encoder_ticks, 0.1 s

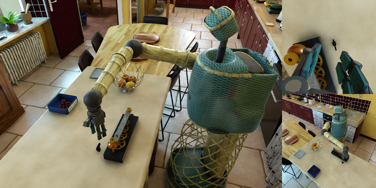R joints 110 -4 73 67 116 81 28, 781 276 174, 0 1 -100, 62 -79 0, 48. Torso joints 643. Base. Camera 615 1070 1037, -7 -79 -61, -100 9 0
3304,2001,2873,2812,3372,2971,2369,48,643,0,0,2048

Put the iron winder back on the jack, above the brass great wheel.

3285,2005,2865,2804,3357,2960,2106,48,642,0,0,2048
